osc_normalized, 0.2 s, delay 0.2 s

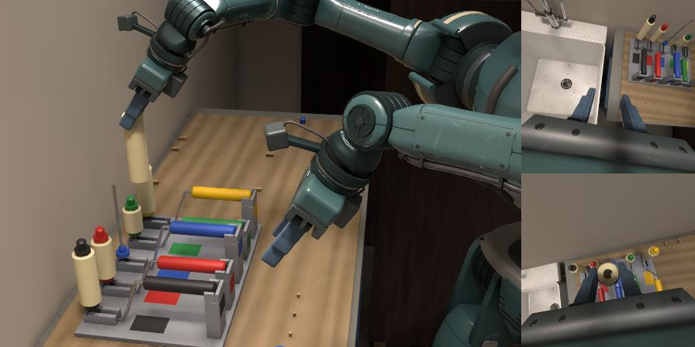R 607 -340 338, 47 -27 -84, -50 -87 0, 35. L 506 84 323, 44 -31 -84, -58 -82 0, 44. Base. Camera 758 752 807, -29 -83 -48, -94 34 -2

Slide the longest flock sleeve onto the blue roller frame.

[0.000, -0.001, -0.006, 0.000, 0.000, 0.000, 0.50, 0.000, 0.000, 0.000, 0.000, 0.000, 0.000, 0.20, 0.000, 0.000, 0.000]
